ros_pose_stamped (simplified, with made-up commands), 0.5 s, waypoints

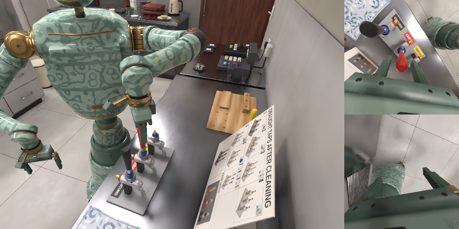R 327 -250 822, 0 0 -100, 0 -100 0, 110. L 511 170 1119, 0 0 -100, -100 -9 0, 52. Base. Camera 987 142 1561, -76 20 -61, 24 97 2
right_pose: {position: {x: 0.3272, y: -0.2499, z: 0.8223}, orientation: {x: 1.000, y: 0.000, z: -0.001, w: 0.000}}
right_gripper: {position: 0.1100}
left_pose: {position: {x: 0.5106, y: 0.1704, z: 1.1189}, orientation: {x: 0.737, y: -0.676, z: 0.001, w: 0.001}}
left_gripper: {position: 0.0521}
base: {forward: 0.0000, left: 0.0000, turn_left: 0.000}

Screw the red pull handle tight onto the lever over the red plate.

left_pose: {position: {x: 0.5109, y: 0.1709, z: 1.1188}, orientation: {x: 0.990, y: -0.140, z: 0.001, w: 0.003}}
